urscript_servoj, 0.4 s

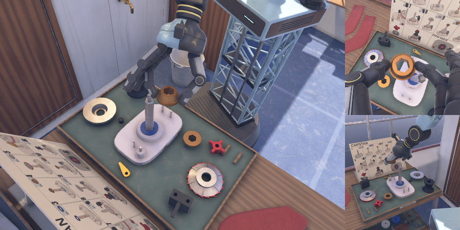R joints -6 22 26 131 -15 -11 87, 607 356 252, 47 47 -74, 70 -71 0, 50, tips 0 -38 176, 30 96 176, 0 35 178, -30 95 177. Torso joints 585. Camera 820 709 699, -34 -51 -79, -88 47 7
servoj([-0.0985, 0.3804, 0.4517, 2.2865, -0.2606, -0.2004, 1.5261])
rq_move(172)
set_thumb([0.000, -0.038, 0.176])
set_index([0.030, 0.096, 0.176])
set_middle([0.000, 0.035, 0.178])
set_ring([-0.030, 0.095, 0.177])
set_torso([0.585])

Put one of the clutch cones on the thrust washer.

servoj([-0.1219, 0.3992, 0.3297, 2.3149, -0.2354, -0.2710, 1.5439])
rq_move(197)
set_thumb([0.000, -0.017, 0.170])
set_middle([0.000, 0.005, 0.168])
set_ring([-0.030, 0.095, 0.176])
